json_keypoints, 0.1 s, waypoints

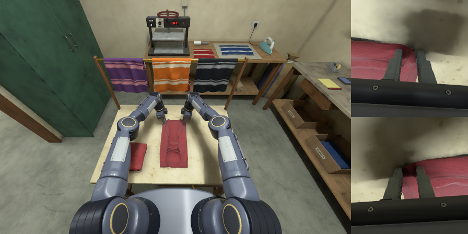R 669 -65 817, -9 21 -97, -100 2 9, 22. L 669 84 817, -9 -21 -97, 100 -1 -9, 22. Base. Head 0 50. Camera 52 0 1600, 64 0 -77, 0 -100 0
{"right": {"points": [679.2, -89.5, 933.9, 689.7, -65.0, 815.1, 648.3, -64.2, 818.9]}, "left": {"points": [680.5, 108.9, 933.5, 690.3, 84.0, 814.6, 648.1, 84.6, 818.6]}, "base": [0.0, 0.0, 0.000], "head": [0.000, 0.872]}

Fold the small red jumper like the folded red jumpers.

{"right": {"points": [676.2, -89.4, 932.9, 683.8, -64.9, 814.4, 649.2, -64.3, 817.4]}, "left": {"points": [677.3, 108.9, 931.6, 683.3, 84.2, 813.2, 650.3, 84.6, 816.1]}, "base": [0.0, -0.1, 0.000], "head": [0.002, 0.871]}
